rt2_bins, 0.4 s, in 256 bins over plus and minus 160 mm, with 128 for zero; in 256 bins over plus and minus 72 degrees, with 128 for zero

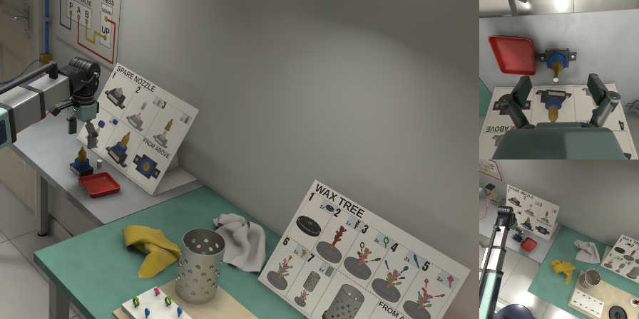R 649 237 110, 0 -1 -100, 0 100 -1, 96. Camera -167 -1031 922, 69 55 -47, 68 -71 17

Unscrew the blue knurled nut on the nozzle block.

0 128 128 127 128 128 128 0
